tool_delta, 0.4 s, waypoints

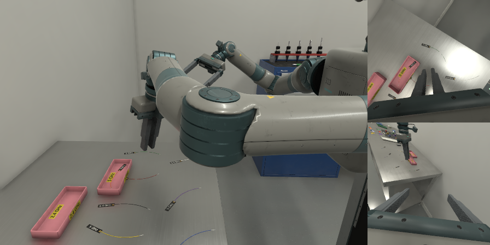R 35 245 1141, -69 49 -54, -70 -25 67, 128. L -111 350 712, -21 96 16, 75 6 66, 16. Camera 425, 0 36 93, 100 0 0

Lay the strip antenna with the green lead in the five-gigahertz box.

R500500500500500500500 L516575531502499474500
